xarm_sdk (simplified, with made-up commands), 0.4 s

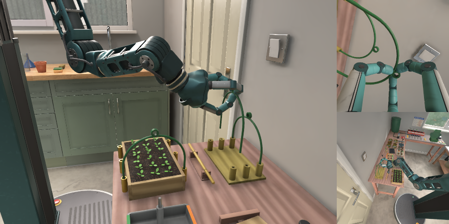R 532 -361 215, 97 -18 -14, 14 -2 99, 10, tips 0 -8 135, 13 8 136, -15 8 135. Camera 184 -836 374, 29 89 -35, 95 -31 0
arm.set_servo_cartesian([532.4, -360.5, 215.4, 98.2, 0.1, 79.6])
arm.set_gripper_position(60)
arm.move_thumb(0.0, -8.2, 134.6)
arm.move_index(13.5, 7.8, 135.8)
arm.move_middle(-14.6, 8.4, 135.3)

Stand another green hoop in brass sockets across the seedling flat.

arm.set_servo_cartesian([487.8, -355.6, 276.1, 98.3, -0.3, 64.1])
arm.set_gripper_position(0)
arm.move_thumb(0.0, -3.3, 131.3)
arm.move_index(1.6, 1.8, 128.4)
arm.move_middle(-2.6, 3.4, 127.3)
